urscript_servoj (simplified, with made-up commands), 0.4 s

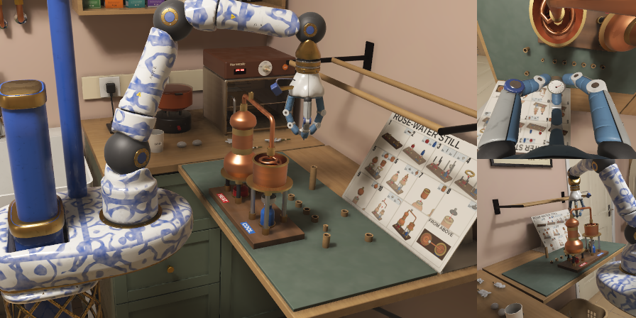R joints -31 21 -59 86 16 82 -96, 486 -107 273, 0 -3 -100, 37 93 -3, 24, tips 0 -19 147, 17 10 147, -18 11 146. Torso joints 541. Base. Camera -116 -1215 708, 33 86 -38, 94 -35 3
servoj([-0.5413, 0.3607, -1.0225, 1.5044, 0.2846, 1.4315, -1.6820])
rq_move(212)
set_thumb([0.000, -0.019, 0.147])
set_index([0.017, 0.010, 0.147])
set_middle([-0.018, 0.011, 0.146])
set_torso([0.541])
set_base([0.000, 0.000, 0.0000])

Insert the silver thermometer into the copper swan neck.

servoj([-0.8381, 0.1215, -1.0619, 1.4924, 0.0782, 1.5785, -1.4055])
rq_move(239)
set_thumb([0.000, -0.005, 0.141])
set_index([0.000, -0.002, 0.138])
set_middle([-0.004, 0.002, 0.138])
